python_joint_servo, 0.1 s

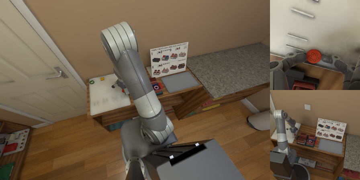R joints -20 35 -14 119 10 32 -27, 516 63 9, 0 0 -100, 98 20 0, 38, tips 0 -35 158, 30 125 157, 0 27 160, -30 122 159. Torso joints 793. Base. Camera 6 133 789, 51 -19 -84, -34 -94 0
arm.servo_j([-0.356, 0.606, -0.252, 2.083, 0.167, 0.566, -0.478])
arm.gripper.move(0.038)
arm.move_thumb(0.000, -0.035, 0.158)
arm.move_index(0.030, 0.125, 0.157)
arm.move_middle(0.000, 0.027, 0.160)
arm.move_ring(-0.030, 0.122, 0.159)
torso.move(0.793)
base.move(0.000, 0.000, 0.000)

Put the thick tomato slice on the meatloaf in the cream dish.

arm.gripper.move(0.022)
arm.move_thumb(0.000, -0.029, 0.157)
arm.move_index(0.030, 0.120, 0.161)
arm.move_middle(0.000, 0.024, 0.158)
arm.move_ring(-0.030, 0.121, 0.160)
base.move(0.000, 0.000, 0.001)
